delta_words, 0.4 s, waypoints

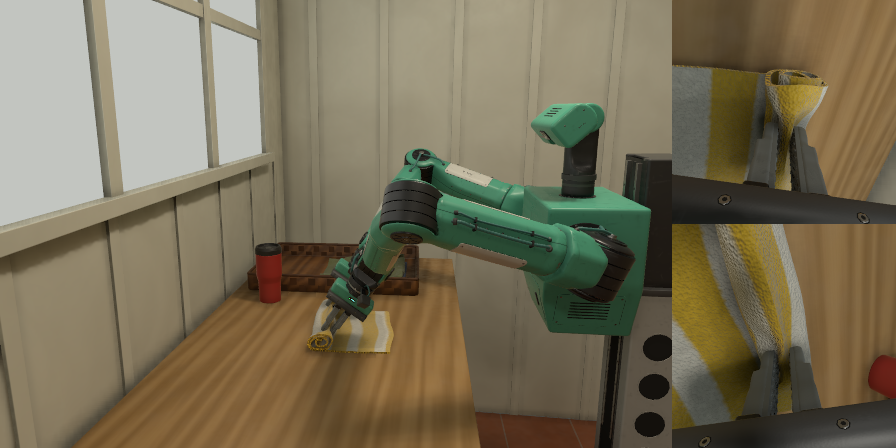R -17 539 1438, -57 82 6, -81 -58 10, 11. L -25 542 1273, -57 82 7, -81 -57 10, 12. Base. Camera 585, 0 21 98, 100 1 0

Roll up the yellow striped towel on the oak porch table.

R right 11 down 7 near 1 tipaway 1 tipleft 6 close 2 L right 12 down 7 near 2 tipaway 1 tipleft 6 close 3
